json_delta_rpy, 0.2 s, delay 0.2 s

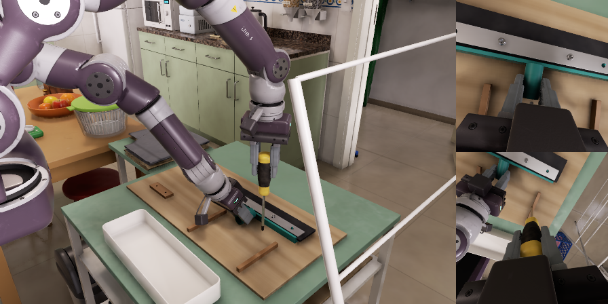R 532 -241 234, 1 0 -100, 55 -84 0, 29. L 576 -126 31, 55 -7 -83, 0 -100 9, 28. Base. Camera 21 -712 616, 59 68 -44, 75 -66 -1

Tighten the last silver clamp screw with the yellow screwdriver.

{"right": {"position": {"x": -1.5, "y": 0.2, "z": 0.1}, "rotation": {"roll": 0.0, "pitch": 0.1, "yaw": 1.2}, "grip": 0.20}, "left": {"position": {"x": 19.8, "y": 7.5, "z": -0.2}, "rotation": {"roll": 0.1, "pitch": 0.1, "yaw": 0.8}, "grip": 0.23}}
